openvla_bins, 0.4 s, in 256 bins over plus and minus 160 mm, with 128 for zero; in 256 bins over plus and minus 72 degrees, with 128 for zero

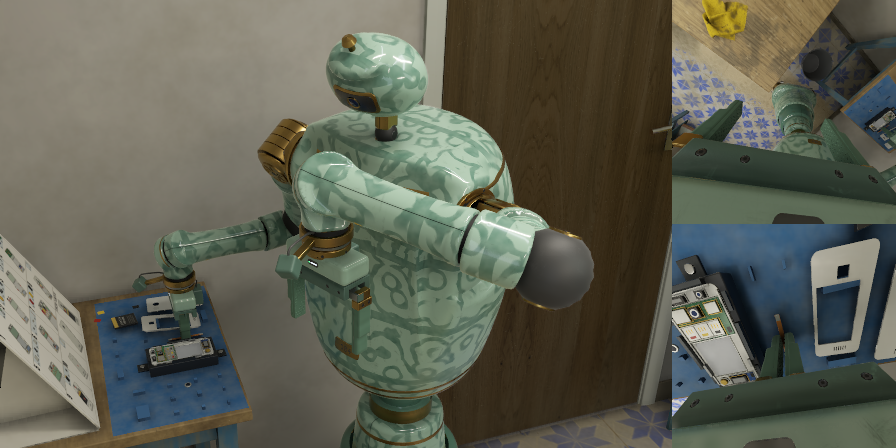R -333 242 1856, 1 89 45, -31 -43 85, 5. L -11 137 1138, 1 89 46, -69 -32 64, 110. Base. Camera 1074, -1 -89 -45

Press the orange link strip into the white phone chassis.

127 126 127 128 128 128 16 128 128 128 128 128 128 255 128 128 128
